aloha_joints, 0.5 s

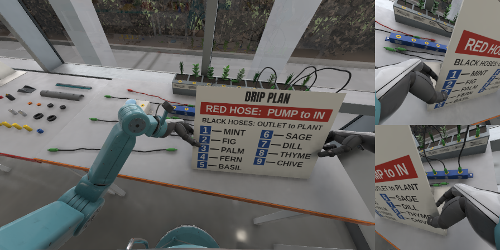R joints 100 96 -109 92 139 -59 10, 394 -428 103, -21 84 -50, 87 -8 -49, 19, tips 15 23 124, 15 71 125, 7 44 74. L joints 35 12 -31 118 47 -87 78, 430 -34 104, -35 -79 -50, -87 8 49, 19, tips 15 -23 124, 15 -71 125, 6 -44 74. Torso joints 246. Base. Head 0 50. Camera 171 0 495, 64 0 -77, 0 -100 0
[0.603, 0.208, -0.533, 2.055, 0.827, -1.521, 1.354, 0.20, 0.015, -0.023, 0.124, 0.015, -0.071, 0.125, 0.006, -0.044, 0.074, 1.742, 1.681, -1.901, 1.605, 2.427, -1.023, 0.176, 0.20, 0.015, 0.023, 0.124, 0.015, 0.071, 0.125, 0.007, 0.044, 0.074, 0.246, 0.000, 0.000, 0.000, 0.000, 0.871]

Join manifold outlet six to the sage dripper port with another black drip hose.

[0.603, 0.208, -0.533, 2.055, 0.827, -1.521, 1.354, 0.08, 0.015, -0.032, 0.124, 0.016, -0.064, 0.125, 0.006, -0.044, 0.074, 1.742, 1.681, -1.901, 1.604, 2.427, -1.024, 0.176, 0.08, 0.015, 0.032, 0.124, 0.015, 0.063, 0.125, 0.006, 0.044, 0.074, 0.246, 0.000, 0.000, 0.000, 0.000, 0.871]
